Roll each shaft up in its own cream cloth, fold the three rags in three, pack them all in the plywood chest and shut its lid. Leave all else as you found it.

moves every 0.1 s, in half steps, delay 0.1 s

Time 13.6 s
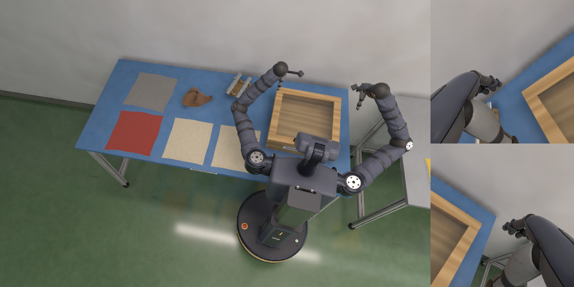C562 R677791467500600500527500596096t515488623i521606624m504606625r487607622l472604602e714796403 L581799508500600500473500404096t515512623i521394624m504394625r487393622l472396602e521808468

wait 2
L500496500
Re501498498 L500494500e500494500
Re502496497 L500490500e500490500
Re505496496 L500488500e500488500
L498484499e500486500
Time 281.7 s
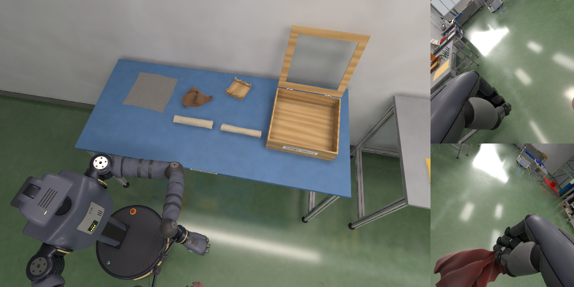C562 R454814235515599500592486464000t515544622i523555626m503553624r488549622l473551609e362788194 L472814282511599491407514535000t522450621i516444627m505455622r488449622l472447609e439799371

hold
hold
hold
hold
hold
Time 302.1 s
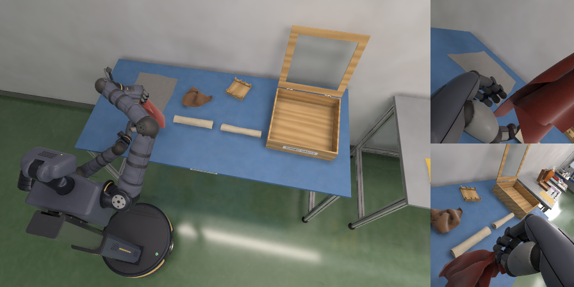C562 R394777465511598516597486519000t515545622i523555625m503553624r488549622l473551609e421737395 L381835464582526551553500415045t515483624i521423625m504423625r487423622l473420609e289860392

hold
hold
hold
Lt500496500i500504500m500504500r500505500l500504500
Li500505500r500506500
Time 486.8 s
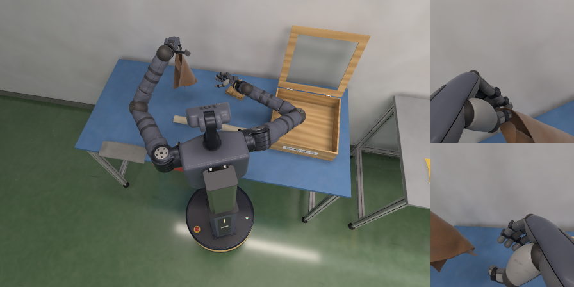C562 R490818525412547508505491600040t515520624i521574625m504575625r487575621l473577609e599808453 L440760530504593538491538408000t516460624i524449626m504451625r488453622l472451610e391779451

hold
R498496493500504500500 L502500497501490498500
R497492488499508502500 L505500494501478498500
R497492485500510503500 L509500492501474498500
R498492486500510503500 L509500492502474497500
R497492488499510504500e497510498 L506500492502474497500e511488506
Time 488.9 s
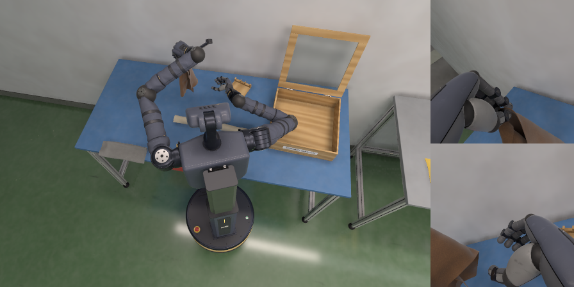C562 R488809512416539537538495592040t515520624i521574625m504575625r487575621l473577609e591822451 L446761524479591535569539439000t515460624i524449626m504451625r488453622l472451610e406757455

R497490488500510503500 L506498495502474497500e528438484
R495490486499510502500 L506498492502474497500e532444485
R495490486499510502500 L505500494501474496500e537450485
R497492488500510503500 L505500494501476496500e539456485
R497492488500510503500 L506500495501476498500e544462486
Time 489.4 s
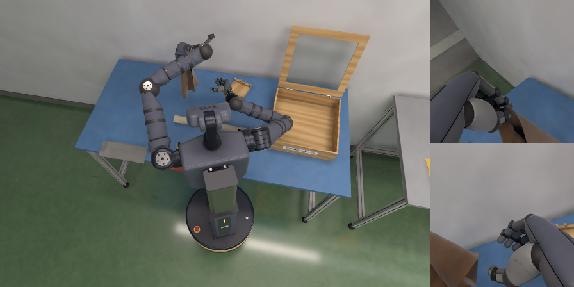C562 R487806509419537546548497588040t515520624i521574625m504575625r487575621l473577609e584827453 L447761522473591531584538461000t515460624i524449626m504451625r488453622l472451610e417739450

R495492486500510503500 L506500495501474498500e547466486
R497490488500510503500 L508500493501474496500e548470487
R495492486498508503500 L506500492501474496500e547476488
R495492486498508503500 L505500494502474497500e550482488
R497490488500510503500 L505500494502474497500e553486488
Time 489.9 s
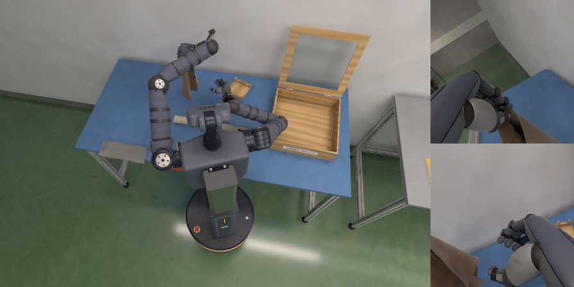C562 R486804506422535552555499584040t515520624i521574625m504575625r487575621l473577609e579829454 L449761520469592526591536481000t515460624i524449626m504451625r488453622l472451610e427733448

R497490488500510503500 L506500495501476498500e554490489
R497490488500510503500 L506498495501478498500e550492491
R497496490 L502498497501486498500e532496495
L500498497501494498500
L497502500
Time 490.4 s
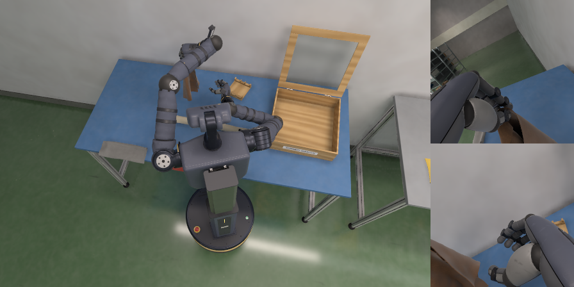C562 R487802503426533558561499579040t515520624i521574625m504575625r487575621l473577609e573831456 L450761519467592522594534499000t515460624i524449626m504451625r488453622l472451610e440730445

hold
hold
hold
hold
hold
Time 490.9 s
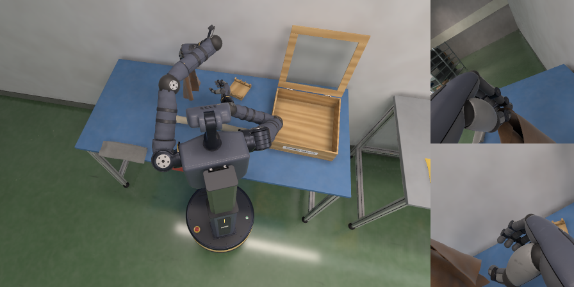C562 R486802503426534558561499579040t515520624i521574625m504575625r487575621l473577609e573831456 L450761519467592522594534499000t515460624i524449626m504451625r488453622l472451610e440730445

hold
hold
hold
hold
hold
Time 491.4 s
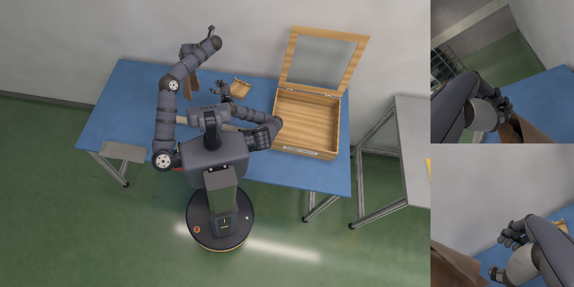C562 R486802503426534558561499579040t515520624i521574625m504575625r487575621l473577609e573831456 L450761519467592522594534499000t515460624i524449626m504451625r488453622l472451610e440730445

hold
hold
hold
hold
hold
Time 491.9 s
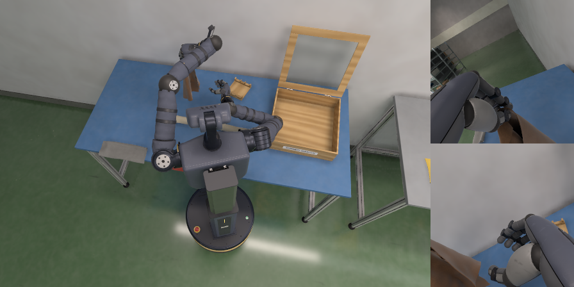C562 R486802503426534558561499579040t515520624i521574625m504575625r487575621l473577609e573831456 L450761519467592522594534499000t515460624i524449626m504451625r488453622l472451610e440730445

hold
hold
hold
L499500502
hold
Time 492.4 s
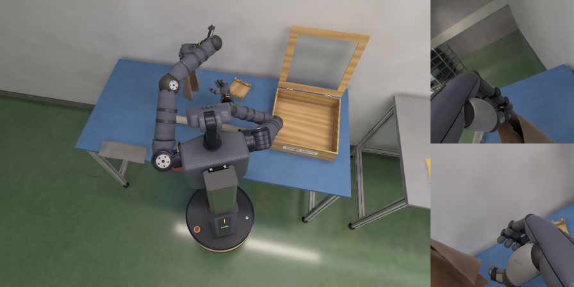C562 R486802503426534558561499579040t515520624i521574625m504575625r487575621l473577609e573831456 L450761519467592522594534499000t515460624i524449626m504451625r488453622l472451610e440730445

hold
hold
hold
Re499494504
Re512472517
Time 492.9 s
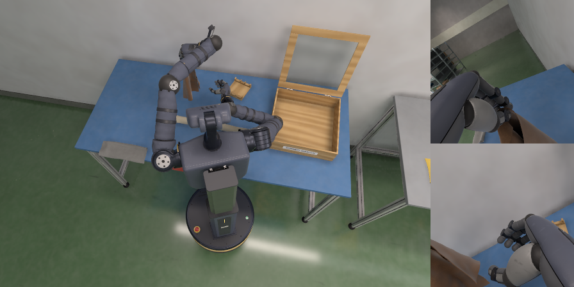C562 R486802503425534557561500579040t515520624i521574625m504575625r487575621l473577609e573831457 L450761519467592522594534499000t515460624i524449626m504451625r488453622l472451610e440730445

Re524450528
Re529440531
R500500500e525438530
Re522438527
Re519438525
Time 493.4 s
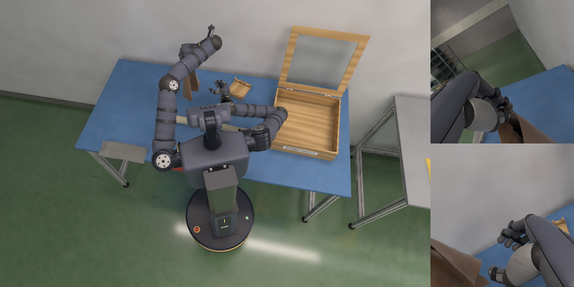C562 R486802503425533558561500579040t515520624i521574625m504575625r487575621l473577609e579816465 L450761519467592522594534499000t515460624i524449626m504451625r488453622l472451610e440730445

R500500500498500499500e512456517
Re504482508
hold
hold
hold
hold
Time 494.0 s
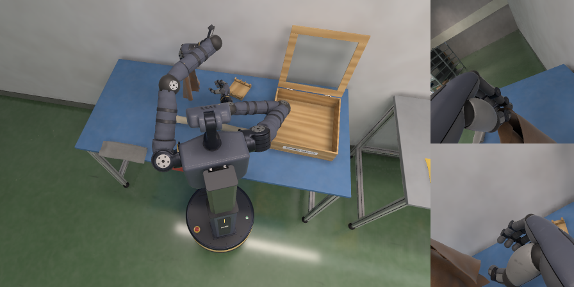C562 R486802503426534557561500579040t515520624i521574625m504575625r487575621l473577609e581810467 L450761519467592522594534499000t515460624i524449626m504451625r488453622l472451610e440730445

R500502500
Re502496497 Le499494502
Re502492494 L500502500e496488502
Re503490492 Le494486505
Re505488491 Le494484505
Re506486489 Le494480505
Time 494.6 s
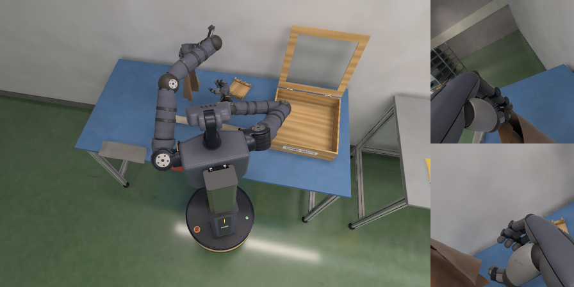C562 R486802503426534558561500579040t515520624i521574625m504575625r487575621l473577609e581808466 L450762519467592522594534499000t515460624i524449626m504451625r488453622l472451610e439727446

Re506484489 Le492478507
Re505480486 Le491476508
Re507478485 Le493474509
R500502500e507474485 Le493472509
Re505474486 Le493472509
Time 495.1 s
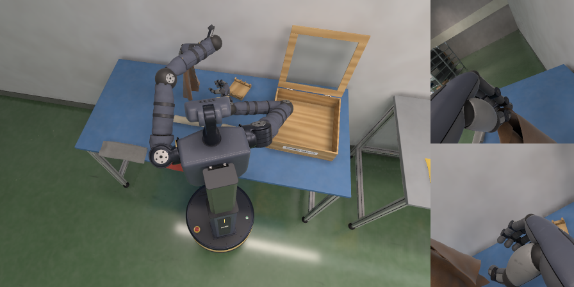C562 R486802503426534558561500579040t515520624i521574625m504575625r487575621l473577609e583803462 L450762519467592522594534499000t515460624i524449626m504451625r488453622l472451610e437720448

Re505474486 Le494474511
Re505474486 Le495474509
Re503474487 Le495474509
Re503474487 Le495476509
Re501474488 Le495476509
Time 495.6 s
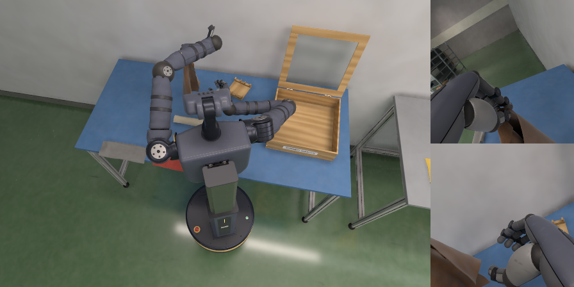C562 R486803504426534558561500579040t515520624i521574625m504575625r487575621l473577609e584795458 L450762519467592522594534499000t515460624i524449626m504451625r488453622l472451610e436713451

Re501472488 Le498476509
Re501472488 Le498478509
Re500476490 Le499480507
R500498497e501480493 Le498484506
Re499484494 L500498500e499488504
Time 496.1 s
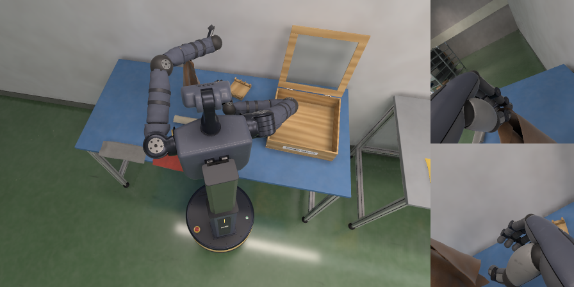C562 R486803503426534557561500579040t515520624i521574625m504575625r487575621l473577609e585788456 L450762519467592522594534499000t515460624i524449626m504451625r488453622l472451610e435708453

R500498500e500488497 Le499490504
Re500490497
hold
hold
hold
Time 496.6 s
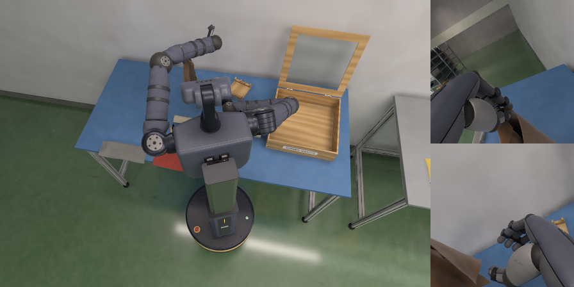C562 R486802503426534557561500579040t515520624i521574625m504575625r487575621l473577609e585786455 L450762519467592522594534499000t515460624i524449626m504451625r488453622l472451610e435706454

hold
hold
L500498500493498499500
L499498502487496500500
L500498503484494501500e511524509
L500500503484494501500
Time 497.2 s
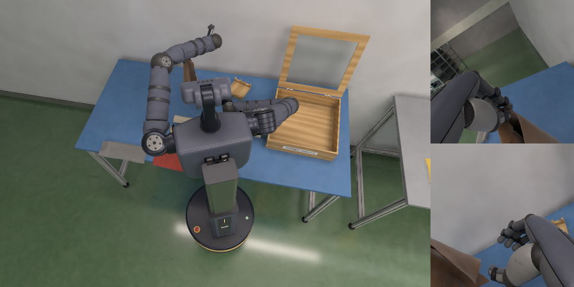C562 R486802503426534557561500579040t515520624i521574625m504575625r487575621l473577609e585786455 L450761519466593515594534499000t515460624i524449626m504451625r488453622l472451610e437709455

L500502503484494501500
L499500502484494501500e529512502
L499500502483494502500e535510497
L500498503486496502500
L502498501e517504498
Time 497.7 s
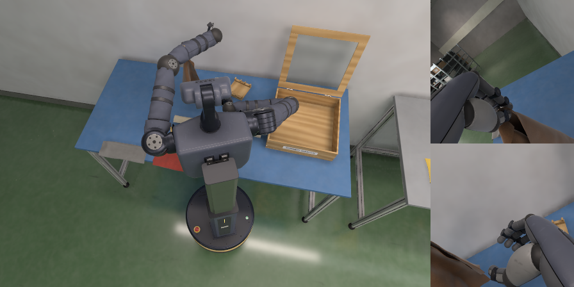C562 R486802503426534558561500579040t515520624i521574625m504575625r487575621l473577609e585786455 L449762519466594498594534499000t515460624i524449626m504452625r488453622l472451610e444713455

Le510494497
L498498499500500500500
hold
hold
hold
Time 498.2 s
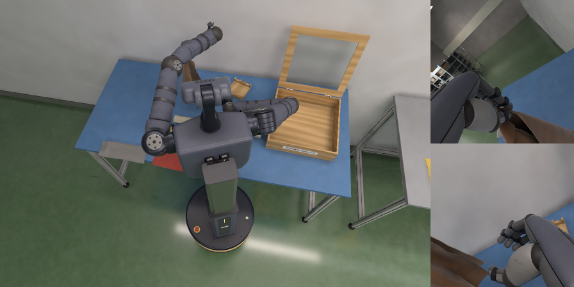C562 R486802503426534557561500579040t515520624i521574625m504575625r487575621l473577609e585786455 L450761519466594496594534498000t515460624i524449626m504452625r488453622l472451610e446713455

hold
hold
hold
hold
hold
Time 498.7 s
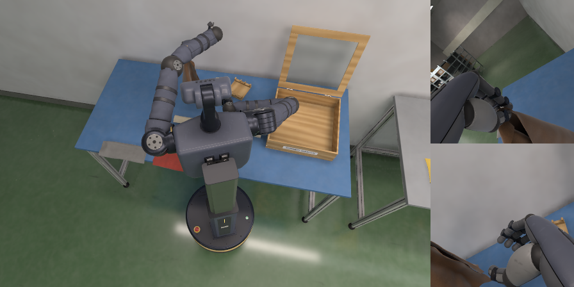C562 R486802503426534557561500579040t515520624i521574625m504575625r487575621l473577609e585786455 L450761519466594497594534498000t515460624i524449626m504452625r488453622l472451610e446713455

hold
hold
hold
hold
hold
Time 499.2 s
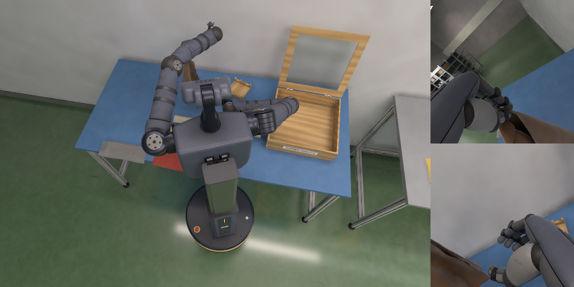C562 R486802503426534557561500579040t515520624i521574625m504575625r487575621l473577609e585786455 L450761519466594497594534498000t515460624i524449626m504452625r488453622l472451610e446713455

hold
hold
hold
hold
hold
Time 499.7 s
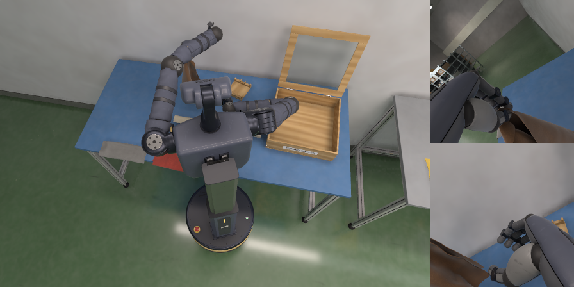C562 R486802503426534557561500579040t515520624i521574625m504575625r487575621l473577609e585786455 L450761519466594497594534498000t515460624i524449626m504452625r488453622l472451610e446713455

hold
hold
hold
hold
hold
